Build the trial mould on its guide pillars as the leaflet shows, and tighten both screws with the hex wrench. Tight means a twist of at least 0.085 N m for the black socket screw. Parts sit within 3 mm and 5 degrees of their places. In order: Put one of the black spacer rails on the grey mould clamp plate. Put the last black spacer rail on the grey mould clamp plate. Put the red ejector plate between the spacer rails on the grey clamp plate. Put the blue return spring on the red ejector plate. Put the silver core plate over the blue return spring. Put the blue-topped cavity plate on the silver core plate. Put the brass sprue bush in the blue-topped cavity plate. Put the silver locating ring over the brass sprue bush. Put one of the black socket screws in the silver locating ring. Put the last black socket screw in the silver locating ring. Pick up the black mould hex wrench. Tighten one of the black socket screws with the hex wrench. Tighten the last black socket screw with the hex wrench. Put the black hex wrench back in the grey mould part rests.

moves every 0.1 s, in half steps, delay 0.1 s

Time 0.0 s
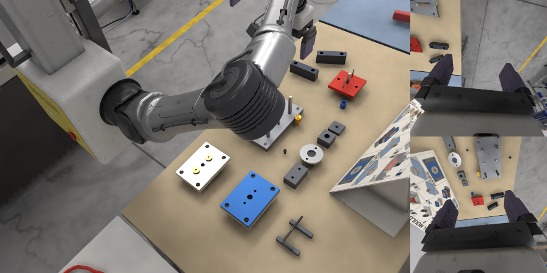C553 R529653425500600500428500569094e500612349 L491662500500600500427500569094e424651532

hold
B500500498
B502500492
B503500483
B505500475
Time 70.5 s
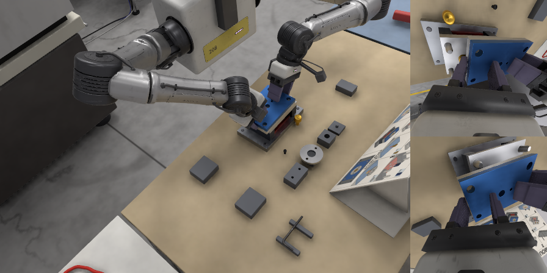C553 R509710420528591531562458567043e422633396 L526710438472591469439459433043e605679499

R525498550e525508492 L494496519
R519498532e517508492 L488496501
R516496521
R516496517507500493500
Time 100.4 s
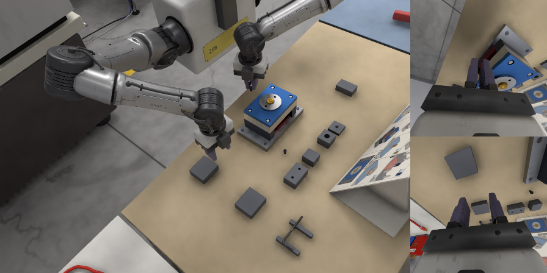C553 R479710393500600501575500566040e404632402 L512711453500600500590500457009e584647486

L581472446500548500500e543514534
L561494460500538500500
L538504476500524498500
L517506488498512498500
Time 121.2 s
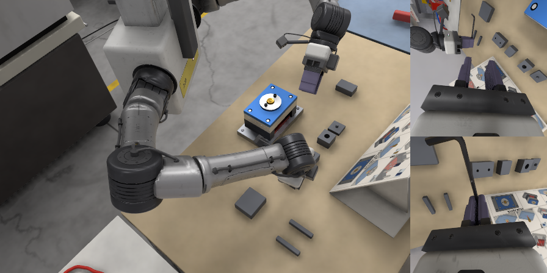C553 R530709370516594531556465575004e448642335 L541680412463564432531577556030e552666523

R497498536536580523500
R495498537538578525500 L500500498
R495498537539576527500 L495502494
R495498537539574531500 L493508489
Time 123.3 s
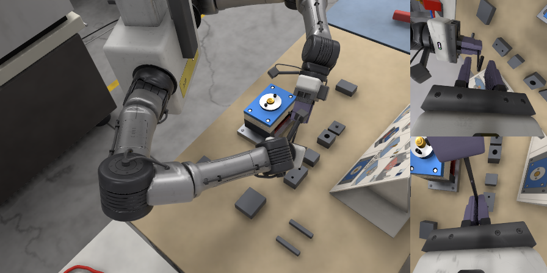C553 R528708387530576557589500454004e443645333 L534696398464565432530576557030e550672510

L498504496
hold
hold
L500500500500500500470
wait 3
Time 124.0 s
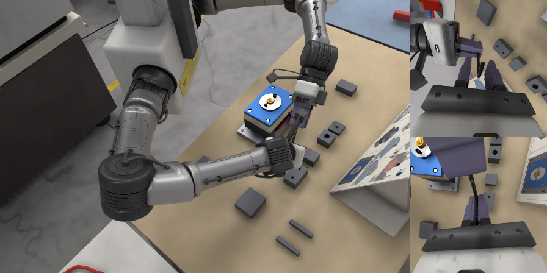C553 R528708387530576557589500454004e443645333 L533697397465565432530576557030e550672510

hold
hold
hold
hold
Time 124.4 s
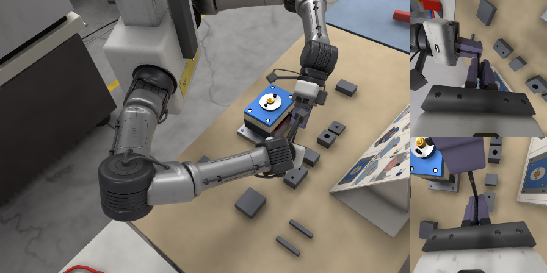C553 R528708387530576557589500454004e443645333 L533697397465565432530576557005e550672510

hold
hold
hold
hold
R500500500500500500522
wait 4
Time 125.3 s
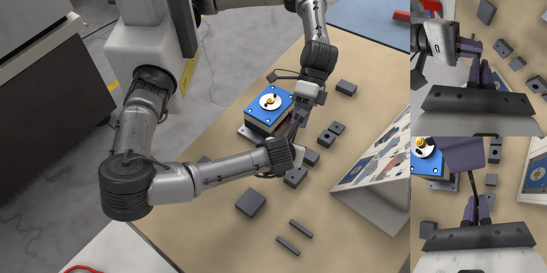C553 R528708387530576558589500454011e443645333 L533697397465565432530576557004e550672510

hold
hold
hold
R498496498
R495488492
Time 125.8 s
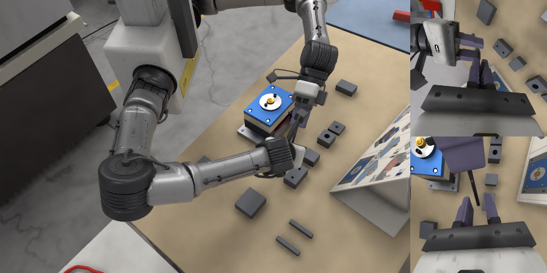C553 R528708387530576558589500454026e443645333 L533697397465565432530576557004e550672510

R493478485 L498500504502496500500
R488468475 L497498510508494501500
R486466473 L493492531523484506500e495446514
R488472479 L487484559543468512500e488406525
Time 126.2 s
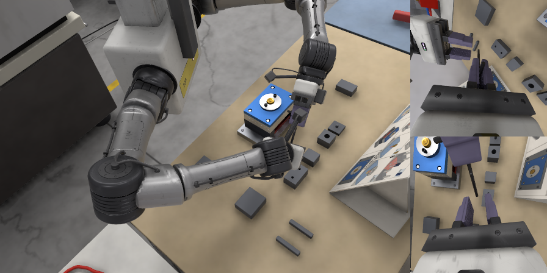C553 R526703383530576558589500454026e438646332 L533696399466567434527574562004e550671511

R495482488 L484478586562450514500e475376532
L480476606574436513500e459362532
R500500498 L476478617575426507500e444360527
L477484619572420499500e434370520
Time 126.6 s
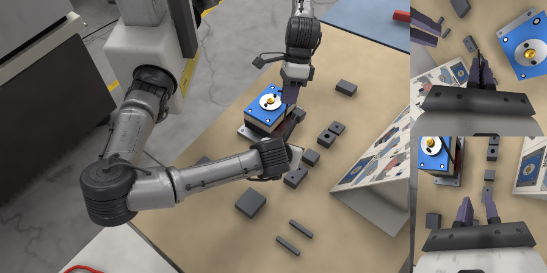C553 R525700381530576558589500454026e434647331 L529692418481589460489539591004e545646517

L480492606564424492500e433392510
L482500588549436490500e440418501
L487504561533456489500
L495504531518478494500
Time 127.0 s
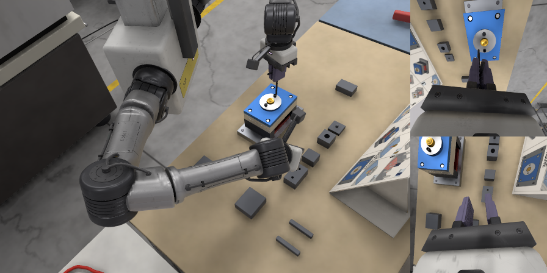C553 R525700381530576558589500454026e434647331 L524691440499600495441503581004e530621520

L497502510508492497500
hold
hold
hold
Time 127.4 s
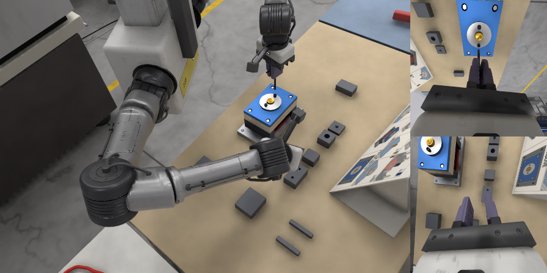C553 R525700381530576558589500454026e434646331 L524691442500600499438501578004e529619520

L502506500502482502500
L502514500502464502500
L502516500500460500500
L500518500500462500500
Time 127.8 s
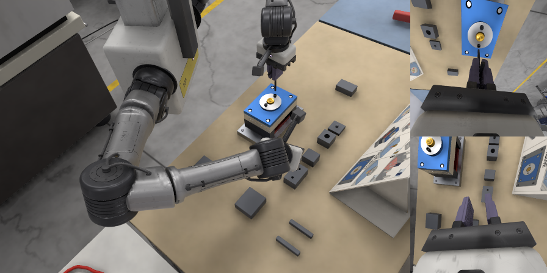C553 R525700381530576558589500454026e434646331 L524693442500600500426500567004e528619519

L500516500500476500500
L500514500
hold
hold
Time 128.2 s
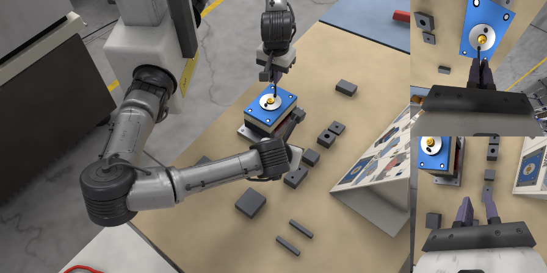C553 R525700381530576558589500454026e434646331 L524696442500600500417500556004e527618517

hold
L498502500
L498504500
L498508500
L500508500
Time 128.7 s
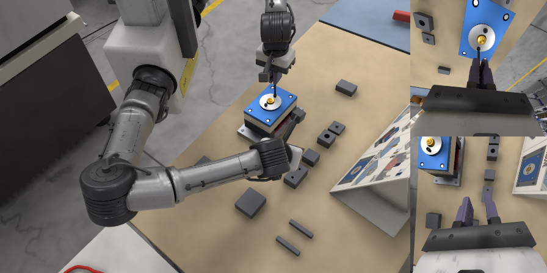C553 R525700381530576558589500454026e434646331 L524697442500600500417500556004e527618517

L500508500
L500508500
L500506500
hold
hold
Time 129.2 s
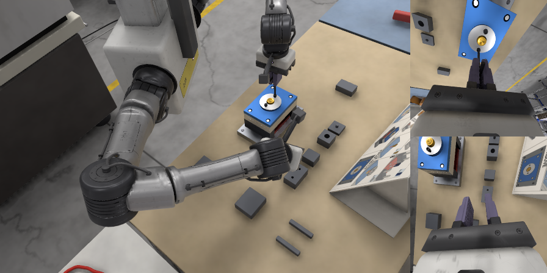C553 R525700381530576558589500454026e434646331 L524698442500600500417500556004e528619517

L500500502
L500494502
hold
hold
hold
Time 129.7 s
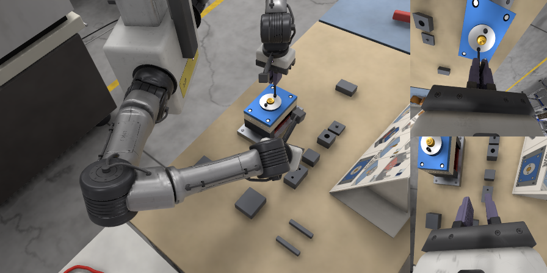C553 R525700381530576558589500454026e434647331 L524697442500600499417500556004e527619517

L500504500
L500508500
L500510502
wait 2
L500500502
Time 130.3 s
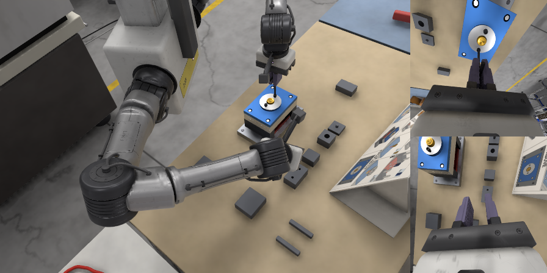C553 R525700381530576558589500454026e434646331 L524698442500600499417500556004e528619517

L500494502502502500500e494494499
L500494502502518500500e500500502
L500496500502534500500
L500502500500526500500
L500504500
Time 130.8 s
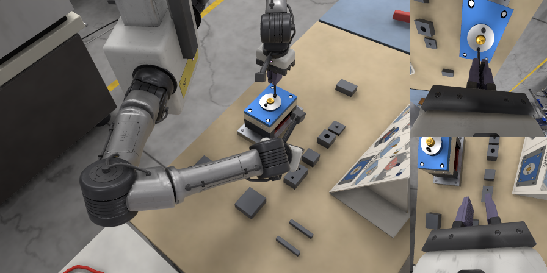C553 R525700381530576558589500454026e434647331 L524697442500600500427500568004e529620517

L500508502500502500500
L500510502
hold
hold
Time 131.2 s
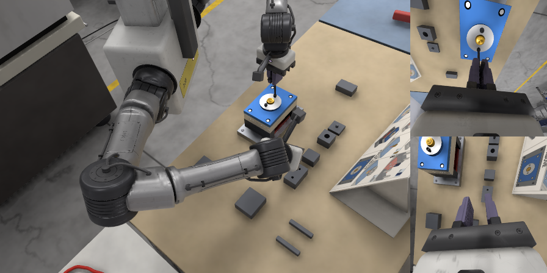C553 R525700381530576558589500454026e434646331 L524697442499600499428500569004e529621518

L500504502
L500496502
L500494502
hold
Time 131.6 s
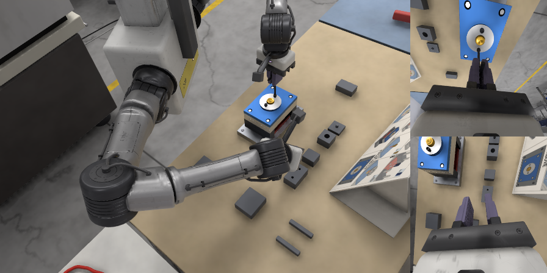C553 R525700381530576558589500454026e434647331 L524698442500600499428500569004e529621518

L500500502
L500502502
L500506502
L500510502
hold
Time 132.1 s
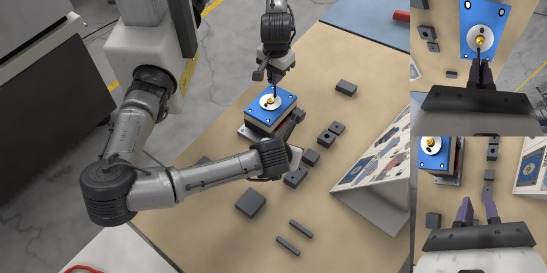C553 R525700381530576558589500454026e434646331 L524698442500600499428500569004e529621518

hold
L500500502
L500494502502494500500
L500494502502460500500
L500496502502432500500e469470489
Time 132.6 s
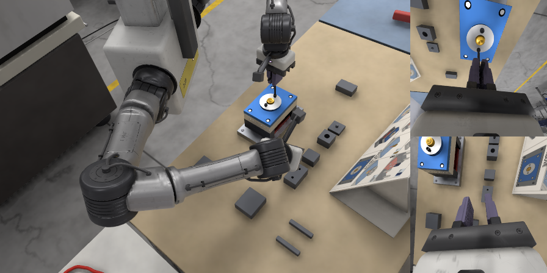C553 R525700381530576558589500454026e434647331 L524698442500600499427500568004e529621518

L500502502500450500500
L500504502500480500500
L500508500
L500512500
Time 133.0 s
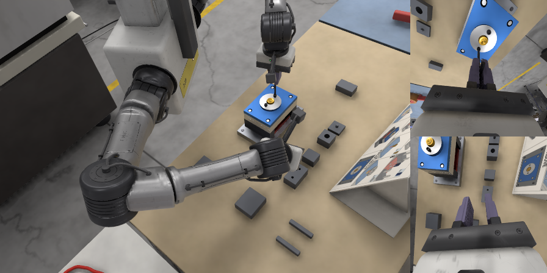C553 R525700381530576558589500454026e434647331 L524697442499600499408500540004e525616516

hold
hold
L498500500500504500500
L498486500500510500500
L500466500500524498500
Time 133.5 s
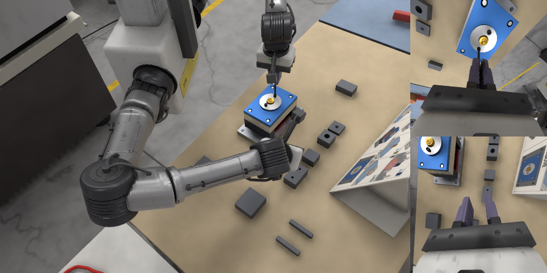C553 R525700381530576558589500454026e434647331 L524697442499600500409499541004e525617517

R500498500 L500454500500540498500
L500470498500554500500e513508513
L500492498500560500500e519518506
L500504498500550500500e518520504
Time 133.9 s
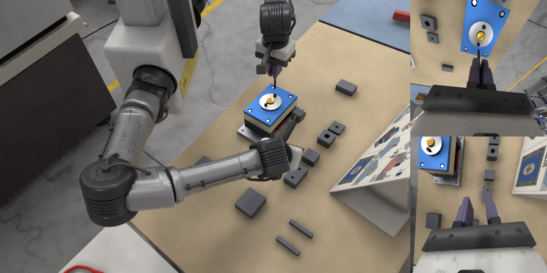C553 R525700381530576558589500454026e434646331 L524690442500600500423500564004e526617519

L498506500500532500500
L500506500500514500500
hold
L500500500
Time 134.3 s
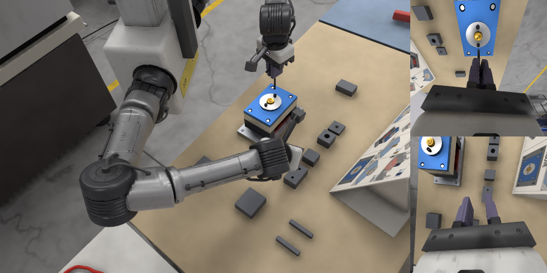C553 R525700381530576558589500454026e434647331 L524691442500600500442500582004e529621520

hold
hold
L500506500500484500500
L502512500500466500500
L502518500500458500500
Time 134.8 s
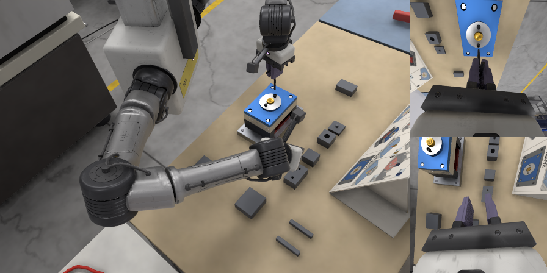C553 R525700381530576558589500454026e434647331 L524692442500600500436500577004e529620520

L500518500500462500500
L500516500500476500500
L500514500
hold
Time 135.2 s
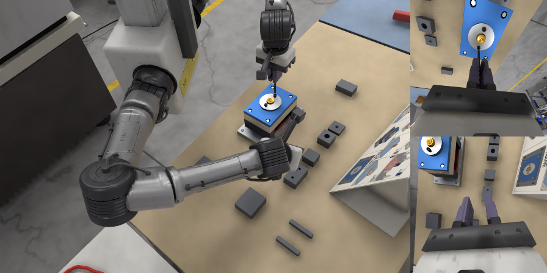C553 R525700381530576558589500454026e434647331 L524695442500600500420500560004e527619518

hold
L500500500
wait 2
L500504500
L500506500
L500508500
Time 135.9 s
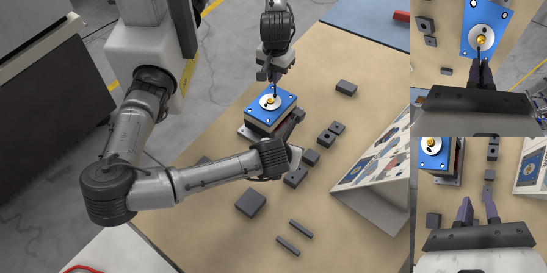C553 R525700381530576558589500454026e434647331 L524696442500600500420500560004e528619517

L500508500
L500508500
L500508500
L500506500
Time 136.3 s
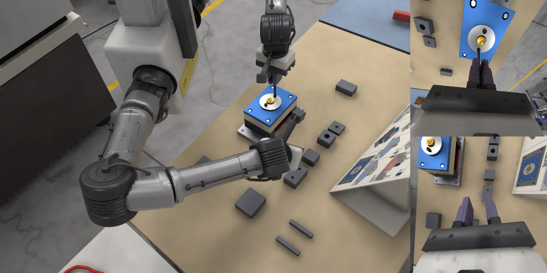C553 R524700381530576558589500454026e434647331 L524698442500600500420500560004e528620517

hold
hold
L500500502e494494499
L500494502
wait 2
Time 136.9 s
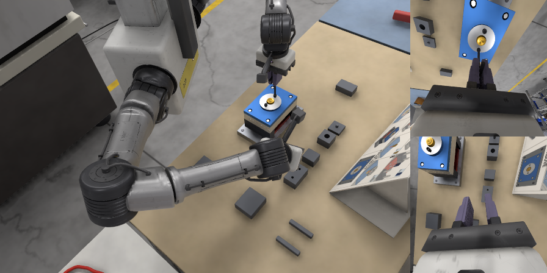C553 R524700381530576558589500454026e434647331 L524698442500600499420500560004e528619517

L502500502
L502504502
L500506502
L500508502
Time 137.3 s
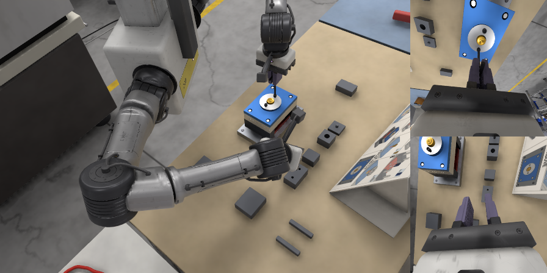C553 R524700381530576558589500454026e434647331 L524698442500600499420500560004e528619517

hold
hold
L500500502
L500494502502504498500
L502494502502520498500
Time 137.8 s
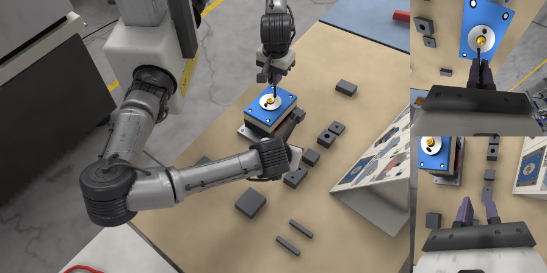C553 R524700381530576558589500454026e434647331 L524698442500600499420500560004e528619517

L502496502502534500500
L502502500500524500500
L500506500500508500500
L500510500
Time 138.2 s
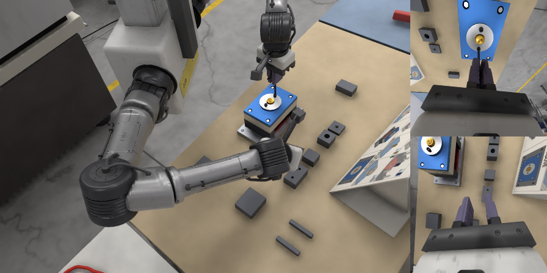C553 R525700381530576558589500454026e434647331 L524697442500600499431500573004e530621518

L500512500
hold
hold
hold
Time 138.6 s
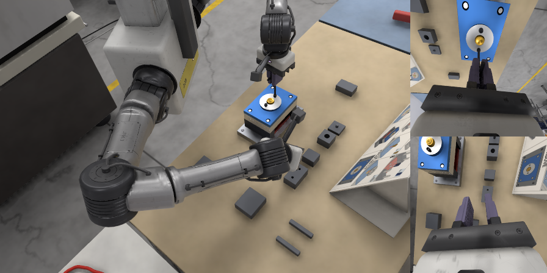C553 R525700381530576558589500454026e434647331 L524698442500600499432500573004e530622518

L500500502
L500494502500494498500
L500494502502462500500
L502496502502432500500e471470489
L500502502502448500500
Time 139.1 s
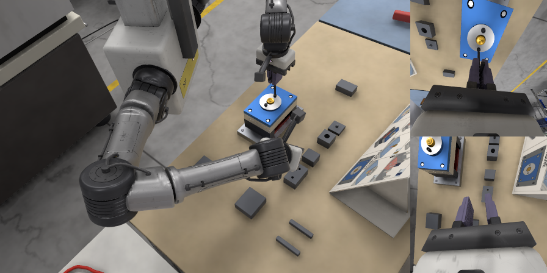C553 R525700381530576558589500454026e434647331 L524697442500600499419500559004e529620518

L500506502
L500508502
L500510502
L500512502
hold
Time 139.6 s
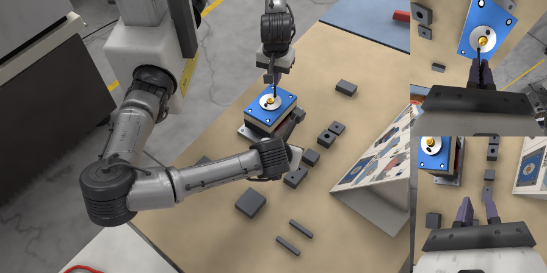C553 R525700381530576558589500454026e434646331 L524697442500600499411500545004e526617516

hold
L500506502
L502500504
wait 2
L500502502
L500506502
L500508502
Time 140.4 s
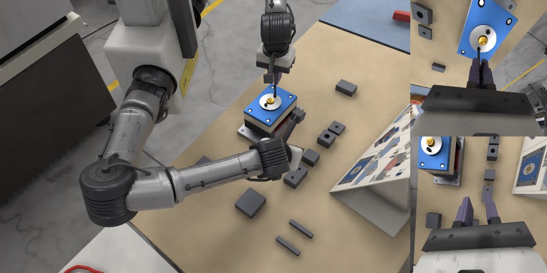C553 R525700381530576558589500454026e434647331 L524697442500600499411500546004e526617517

L500512502
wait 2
L502512504502482498500
L502510504502466498500
L500504502502474498500
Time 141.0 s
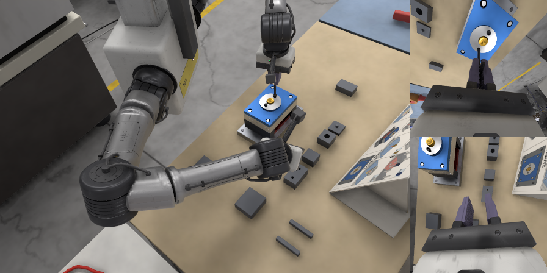C553 R524700381530576558589500454026e434647331 L524697442500600499406500534004e525616516

L500496502
L502488502e490490501
L500482502500502500500e492490505
L500484500500512500500
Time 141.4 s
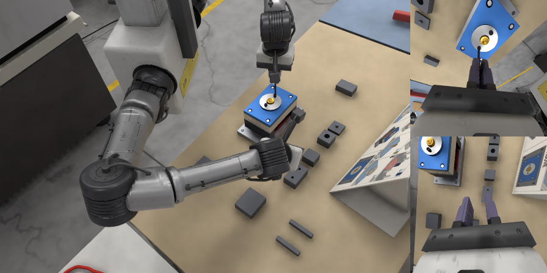C553 R525700381530576558589500454026e434647331 L524696442501600500405501530004e523615516

L500488498500526500500
L500488498500548500500
L498484498500564500500
L498484500500566500500
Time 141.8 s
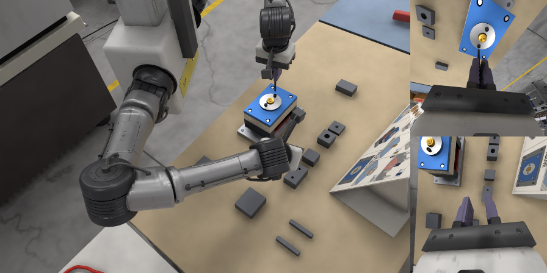C553 R525700381530576558589500454026e434646331 L524693442501600500416501554004e525616518

L500490500500556500500e517516509
L500496498500534500500e509510505
L500500498500514502500
hold
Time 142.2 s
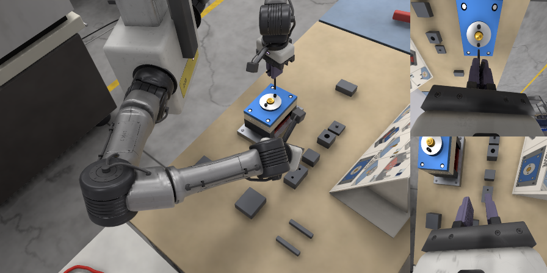C553 R525700381530576558589500454026e434647331 L524691442500600500439501579004e529620520

L500500500500502500500
hold
hold
L500506500500480500500
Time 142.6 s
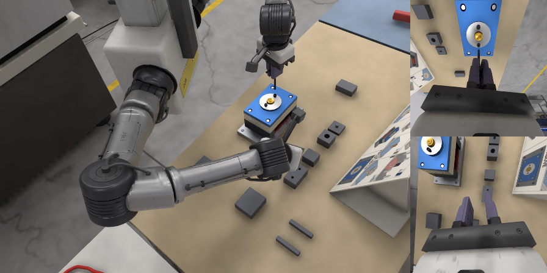C553 R525700381530576558589500454026e434647331 L524691442500600500440500580004e530621520

L500514500500460500500
L500518500500452500500e483482489
L500518502500454500500
L500516502500472500500
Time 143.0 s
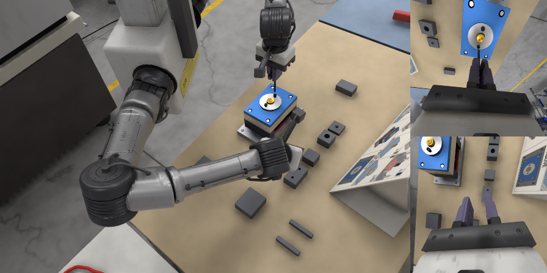C553 R525700381530576558589500454026e434647331 L524694442500600500421500561004e527619518

L500514500500490500500
hold
hold
L500500500
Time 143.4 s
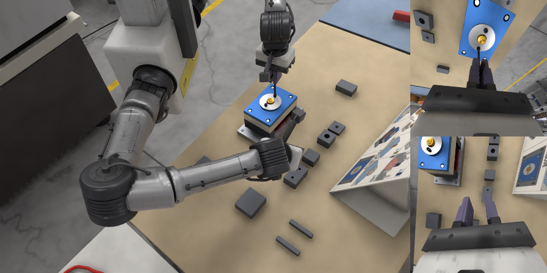C553 R525700381530576558589500454026e434646331 L524696442500600500416500554004e527618517

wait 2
L500502500
L500506500
L502508500
L502508500
L500508500
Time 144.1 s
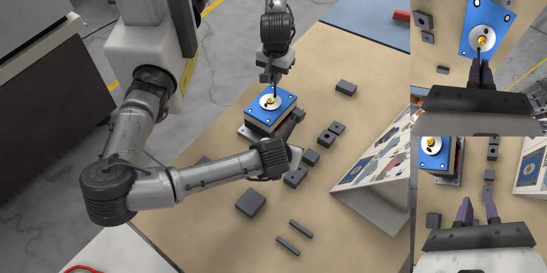C553 R524700381530576558589500454026e434646331 L524697442500600499416500554004e527618517

L500510502
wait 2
L500500502
L500496502
L502494502
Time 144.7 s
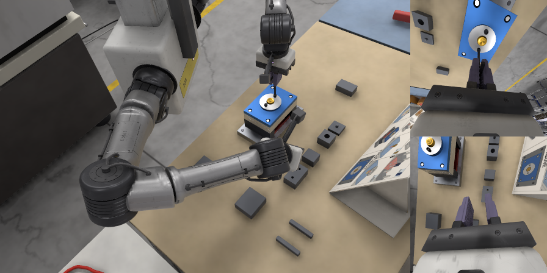C553 R525700381530576558589500454026e434647331 L524698442500600499416500554004e527619517

hold
L502500502
L500504502
L500508502
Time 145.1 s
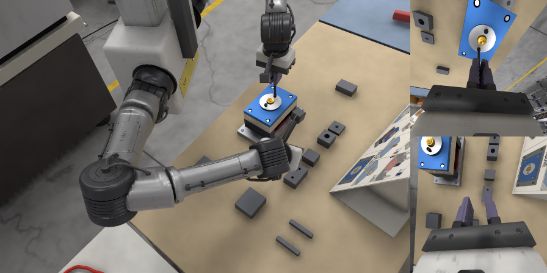C553 R524700381530576558589500454026e434646331 L524697442500600499416500554004e527619517

L500510502
hold
L502506502
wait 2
L500500502
L500496502502504498500
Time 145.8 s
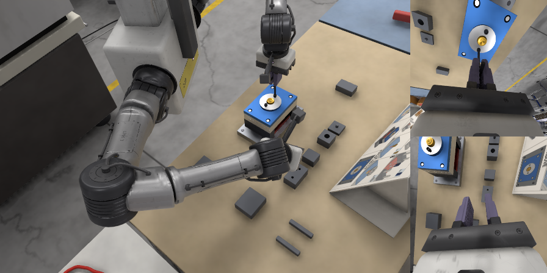C553 R524700381530576558589500454026e434646331 L524698442500600499416500554004e528619517

L500494502502520498500
L502496502502534500500
L502500502500526500500
L502504502
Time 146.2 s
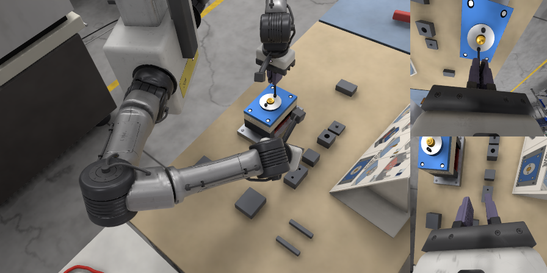C553 R525700381530576558589500454026e434646331 L524697442500600499426500567004e529621518

L500508502
L500512500
hold
L502506502
